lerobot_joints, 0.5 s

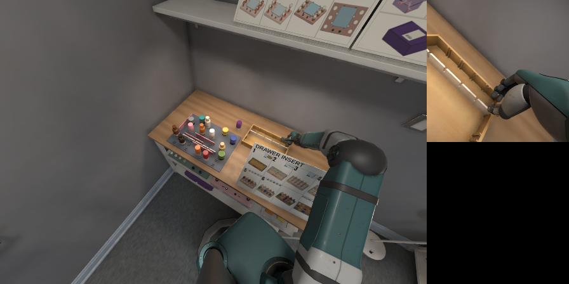R joints -27 58 85 0 4, 647 322 82, -1 4 -100, 91 41 0, 15, tips 15 32 124, 24 62 125, 7 62 125. Torso joints 713. Base. Head 53 58. Camera -18 228 851, 32 43 -84, 80 -61 0
{"j1.pos": -27.3, "j2.pos": 57.7, "j3.pos": 84.6, "j4.pos": 0.3, "j5.pos": 3.7, "grip.pos": 15, "thumb_x.pos": 15.3, "thumb_y.pos": 31.9, "thumb_z.pos": 124.4, "index_x.pos": 23.9, "index_y.pos": 61.5, "index_z.pos": 125.2, "middle_x.pos": 6.7, "middle_y.pos": 62.0, "middle_z.pos": 125.4, "t1.pos": 713.0, "forward.pos": 0.0, "left.pos": 0.0, "turn_left.pos": 0.0, "pan.pos": 52.7, "tilt.pos": 57.6}

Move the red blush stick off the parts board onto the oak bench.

{"j1.pos": -28.1, "j2.pos": 46.2, "j3.pos": 94.8, "j4.pos": 0.1, "j5.pos": 4.7, "grip.pos": 0, "thumb_x.pos": 15.9, "thumb_y.pos": 43.3, "thumb_z.pos": 121.9, "index_x.pos": 23.5, "index_y.pos": 54.2, "index_z.pos": 124.3, "middle_x.pos": 6.2, "middle_y.pos": 53.9, "middle_z.pos": 123.5, "t1.pos": 713.0, "forward.pos": 0.1, "left.pos": 0.0, "turn_left.pos": 0.0, "pan.pos": 52.6, "tilt.pos": 57.6}
